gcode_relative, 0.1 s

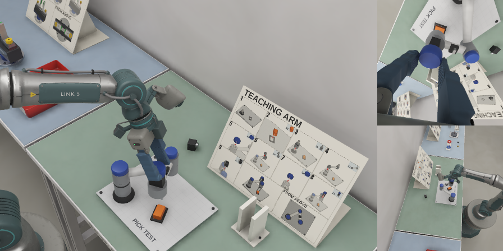R 434 -213 230, 16 -27 -95, 87 50 0, 46. Base. Camera -37 -832 1134, 48 53 -70, 74 -67 0

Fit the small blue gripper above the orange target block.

G91 G1 X0.4 Y-0.3 Z-3.2 A0.0 B0.0 C0.0 S36.5
